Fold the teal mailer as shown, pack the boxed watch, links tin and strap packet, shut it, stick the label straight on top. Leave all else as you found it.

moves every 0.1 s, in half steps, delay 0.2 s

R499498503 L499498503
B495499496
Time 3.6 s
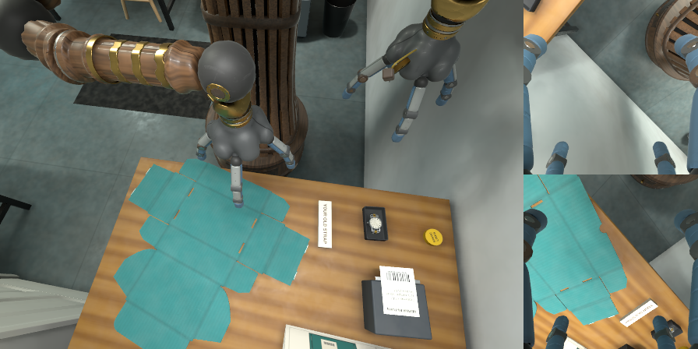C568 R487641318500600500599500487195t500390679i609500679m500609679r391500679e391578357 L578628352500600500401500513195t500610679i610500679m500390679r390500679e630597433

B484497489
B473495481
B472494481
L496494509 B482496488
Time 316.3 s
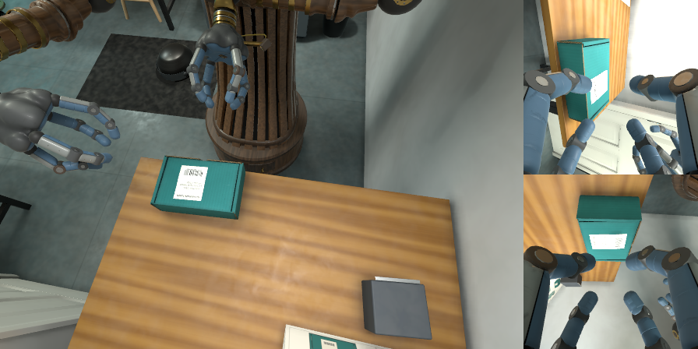C568 R410623318564577494561455565060t500460679i540500679m500539679r461500679e395598419 L471634358491541409567435464072t500546679i545500679m500455679r454500679e579597403

hold
hold
hold
hold
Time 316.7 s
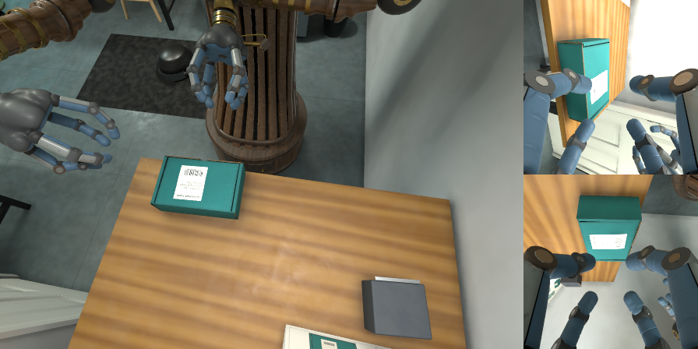C568 R410623318564577494561455565060t500460679i540500679m500539679r461500679e395598419 L471634358491540409567435464072t500546679i545500679m500455679r454500679e579597404

hold
hold
hold
hold
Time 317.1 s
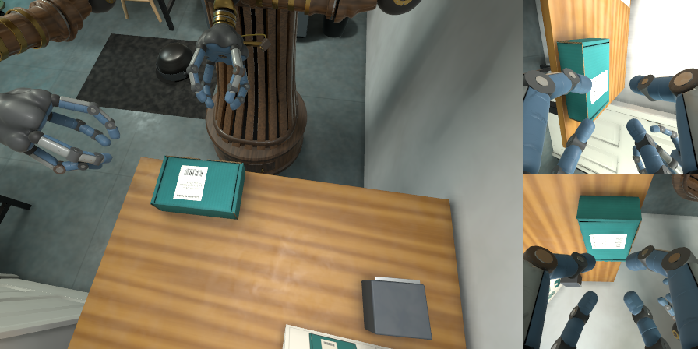C568 R410623318564577494561455565060t500460679i540500679m500539679r461500679e395598419 L471634358491540409567435464072t500546679i545500679m500455679r454500679e579597404

done
